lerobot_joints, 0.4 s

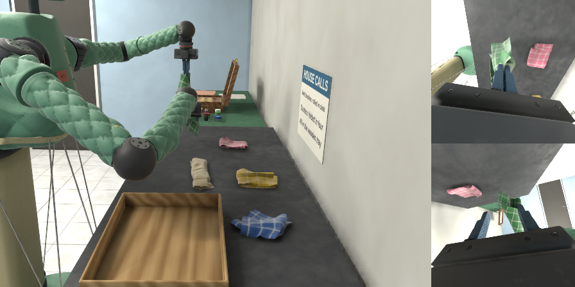R joints 62 31 -75 119 78 -46 -11, 605 165 1047, -1 82 -57, -100 -1 1, 60. L joints 64 82 -49 124 95 -105 -58, 569 484 1198, 0 0 -100, 99 -17 0, 2. Torso joints 755. Base. Camera 720 -1458 1431, 0 96 -29, 100 0 2
{"right_j1.pos": 62.3, "right_j2.pos": 31.4, "right_j3.pos": -75.1, "right_j4.pos": 119.0, "right_j5.pos": 78.4, "right_j6.pos": -45.7, "right_j7.pos": -11.0, "right_grip.pos": 54, "left_j1.pos": 64.1, "left_j2.pos": 81.9, "left_j3.pos": -48.8, "left_j4.pos": 124.3, "left_j5.pos": 95.4, "left_j6.pos": -104.6, "left_j7.pos": -58.1, "left_grip.pos": 2, "t1.pos": 754.7, "forward.pos": 0.0, "left.pos": 0.0, "turn_left.pos": 0.0}

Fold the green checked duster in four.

{"right_j1.pos": 59.1, "right_j2.pos": 32.2, "right_j3.pos": -73.7, "right_j4.pos": 119.3, "right_j5.pos": 79.5, "right_j6.pos": -39.4, "right_j7.pos": -14.4, "right_grip.pos": 54, "left_j1.pos": 71.3, "left_j2.pos": 73.6, "left_j3.pos": -50.0, "left_j4.pos": 123.9, "left_j5.pos": 97.7, "left_j6.pos": -111.0, "left_j7.pos": -44.6, "left_grip.pos": 0, "t1.pos": 755.9, "forward.pos": 0.0, "left.pos": -0.1, "turn_left.pos": 0.0}
